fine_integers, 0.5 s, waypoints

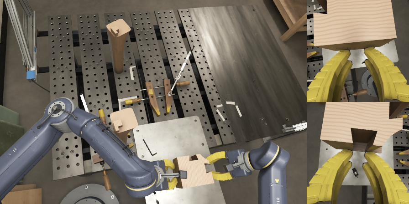R 525 -441 402, -29 49 -82, 86 51 0, 25. L 445 -305 401, 29 -48 -83, -86 -51 0, 29. Camera 343 -154 1198, 41 3 -91, 37 -92 14
52534,-44131,40163,-12756,-22540,-4015,2507,44531,-30502,40114,23913,-13601,7356,2946

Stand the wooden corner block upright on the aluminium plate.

51127,-45603,21324,-13722,-21914,-4296,2266,44798,-32435,21303,23205,-14413,7301,2800
